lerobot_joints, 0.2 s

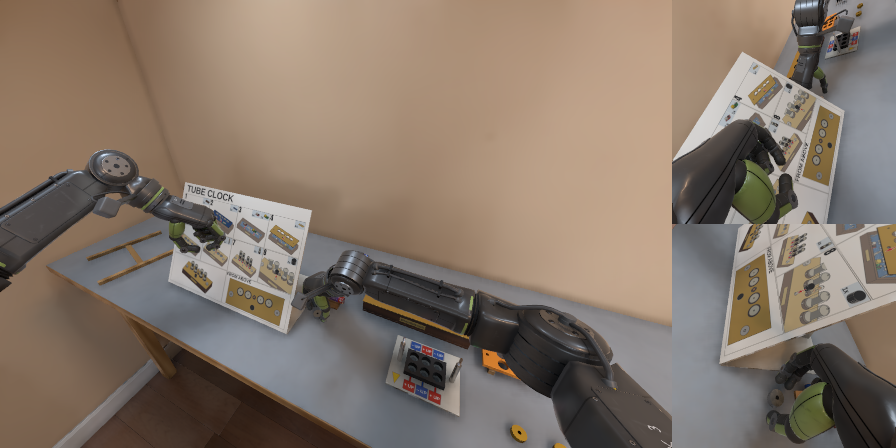R joints 77 3 -86 79 58 -58 32, 500 153 826, -1 0 -100, 66 75 -1, 34, tips 15 22 124, 24 71 125, 6 71 126, -10 40 66, -22 40 60. L joints 86 72 -67 80 114 -84 -49, 478 409 986, 0 0 -100, -51 86 0, 3, tips 17 -33 106, 18 -60 108, 6 -43 75, -10 -41 66, -22 -39 60. Torso joints 337. Base. Camera 111 23 1329, 84 18 -52, 21 -98 0
{"right_j1.pos": 76.8, "right_j2.pos": 3.2, "right_j3.pos": -85.9, "right_j4.pos": 79.2, "right_j5.pos": 58.2, "right_j6.pos": -58.1, "right_j7.pos": 32.2, "right_grip.pos": 35, "right_thumb_x.pos": 14.9, "right_thumb_y.pos": 22.4, "right_thumb_z.pos": 124.5, "right_index_x.pos": 23.7, "right_index_y.pos": 70.9, "right_index_z.pos": 125.4, "right_middle_x.pos": 6.3, "right_middle_y.pos": 71.2, "right_middle_z.pos": 125.6, "right_ring_x.pos": -10.0, "right_ring_y.pos": 40.3, "right_ring_z.pos": 66.1, "right_little_x.pos": -21.6, "right_little_y.pos": 39.6, "right_little_z.pos": 59.8, "left_j1.pos": 85.6, "left_j2.pos": 71.9, "left_j3.pos": -67.0, "left_j4.pos": 79.5, "left_j5.pos": 113.8, "left_j6.pos": -84.4, "left_j7.pos": -49.2, "left_grip.pos": 3, "left_thumb_x.pos": 17.5, "left_thumb_y.pos": -33.5, "left_thumb_z.pos": 106.1, "left_index_x.pos": 18.4, "left_index_y.pos": -60.3, "left_index_z.pos": 107.5, "left_middle_x.pos": 6.2, "left_middle_y.pos": -43.3, "left_middle_z.pos": 74.6, "left_ring_x.pos": -10.1, "left_ring_y.pos": -40.6, "left_ring_z.pos": 66.5, "left_little_x.pos": -21.6, "left_little_y.pos": -38.6, "left_little_z.pos": 59.6, "t1.pos": 336.8, "forward.pos": 0.0, "left.pos": 0.0, "turn_left.pos": 0.0}

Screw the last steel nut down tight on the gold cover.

{"right_j1.pos": 75.7, "right_j2.pos": 3.0, "right_j3.pos": -86.4, "right_j4.pos": 78.6, "right_j5.pos": 57.0, "right_j6.pos": -57.1, "right_j7.pos": 32.3, "right_grip.pos": 35, "right_thumb_x.pos": 14.9, "right_thumb_y.pos": 22.2, "right_thumb_z.pos": 124.5, "right_index_x.pos": 23.7, "right_index_y.pos": 70.8, "right_index_z.pos": 125.5, "right_middle_x.pos": 6.3, "right_middle_y.pos": 71.0, "right_middle_z.pos": 125.4, "right_ring_x.pos": -10.0, "right_ring_y.pos": 40.3, "right_ring_z.pos": 66.7, "right_little_x.pos": -21.4, "right_little_y.pos": 39.6, "right_little_z.pos": 59.9, "left_j1.pos": 85.6, "left_j2.pos": 71.9, "left_j3.pos": -67.0, "left_j4.pos": 79.5, "left_j5.pos": 113.8, "left_j6.pos": -84.4, "left_j7.pos": -49.2, "left_grip.pos": 4, "left_thumb_x.pos": 17.5, "left_thumb_y.pos": -33.4, "left_thumb_z.pos": 106.1, "left_index_x.pos": 18.3, "left_index_y.pos": -60.5, "left_index_z.pos": 107.6, "left_middle_x.pos": 5.6, "left_middle_y.pos": -43.5, "left_middle_z.pos": 74.3, "left_ring_x.pos": -10.2, "left_ring_y.pos": -40.6, "left_ring_z.pos": 66.6, "left_little_x.pos": -21.4, "left_little_y.pos": -38.6, "left_little_z.pos": 59.5, "t1.pos": 336.8, "forward.pos": 0.0, "left.pos": 0.0, "turn_left.pos": 0.0}
